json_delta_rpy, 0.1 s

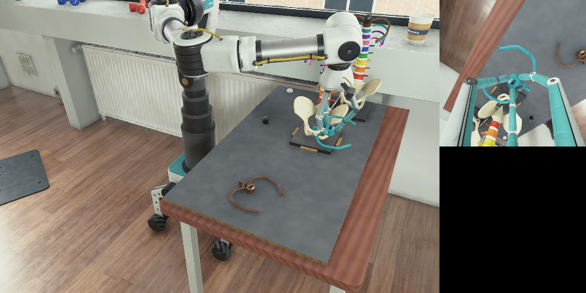R 653 -258 920, 0 15 -99, -99 -13 -2, 25, tips 0 -16 198, 18 10 199, -17 9 199. Base. Camera 824 -1169 1451, -43 71 -55, 87 50 -4

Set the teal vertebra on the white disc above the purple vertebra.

{"arm": {"position": {"x": -3.5, "y": 6.0, "z": 11.1}, "rotation": {"roll": 0.9, "pitch": 0.7, "yaw": -3.9}, "grip": 0.06}}
